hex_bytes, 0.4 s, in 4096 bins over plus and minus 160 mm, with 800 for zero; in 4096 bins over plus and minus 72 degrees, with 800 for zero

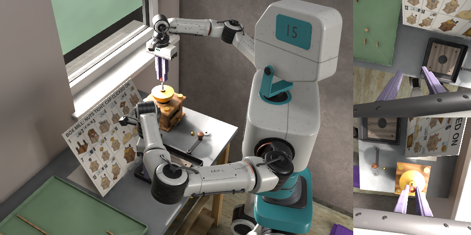R -62 974 1417, 0 100 0, -83 1 55, 19. L -91 1017 919, 0 100 0, 19 0 98, 61. Base. Camera 1215, 0 65 76, 100 0 0

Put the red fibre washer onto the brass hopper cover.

7FE8028B37F48077FDFFF800800800800800800866800800800
